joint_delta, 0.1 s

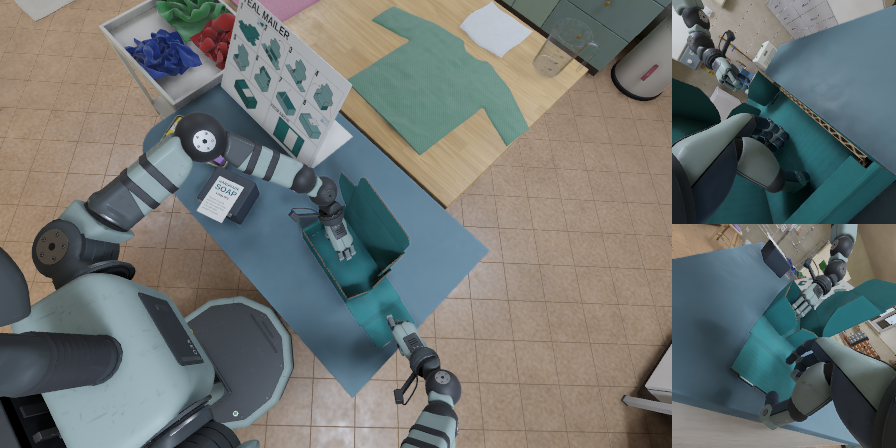R joints 119 41 3 88 -29 -39 -93, 491 -273 889, 4 16 -99, 24 96 17, 29, tips 13 11 91, 13 69 92, 5 37 62, -8 34 55. L joints 105 12 41 78 7 -33 -98, 513 -2 875, 1 0 -100, 11 99 0, 48, tips 12 -9 104, 18 -70 105, 3 -68 105, -11 -70 102. Torso joints 746. Base. Camera 310 -179 1814, 25 23 -94, 79 -61 6

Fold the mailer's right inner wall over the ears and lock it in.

R475499511485494503497499t500500500i500500500m500500500r500500500 L492491491494508501498501t500501500i502495501m500503500r501500500 B500500500
